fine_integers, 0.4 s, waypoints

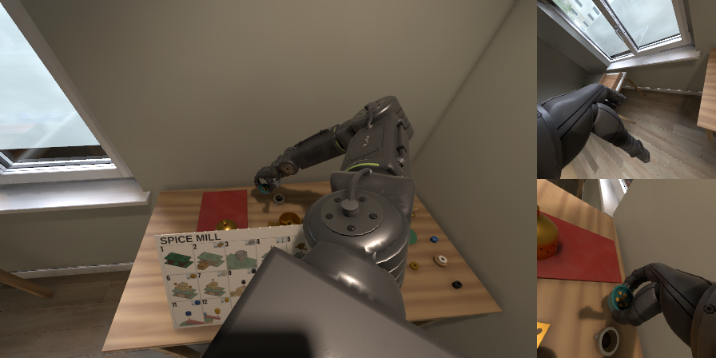R 396 -538 966, 0 0 -100, 100 -4 0, 37, tips 13 15 104, 20 65 105, 5 65 105, -8 34 48, -18 34 44. L 463 225 1388, 0 0 -100, -100 0 0, 81, tips 13 10 103, 18 -89 104, 3 -90 105, -11 -90 102, -24 -88 86. Base. Head -59 46. Camera 95 -71 1584, 36 -60 -72, -85 -52 0
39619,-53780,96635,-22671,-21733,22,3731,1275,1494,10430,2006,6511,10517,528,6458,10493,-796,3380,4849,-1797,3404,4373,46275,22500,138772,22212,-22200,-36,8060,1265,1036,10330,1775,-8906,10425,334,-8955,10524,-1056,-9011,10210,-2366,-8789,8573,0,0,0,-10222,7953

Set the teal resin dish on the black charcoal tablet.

29656,-60432,98924,-23321,-21059,-37,2242,1386,3220,10062,1897,5490,10345,515,5525,10217,-892,3542,4701,-1786,3464,4299,46294,22502,138768,22218,-22205,-13,8060,1265,1036,10330,1775,-8906,10425,334,-8955,10524,-1056,-9011,10210,-2366,-8789,8573,11,7,3,-10220,7953
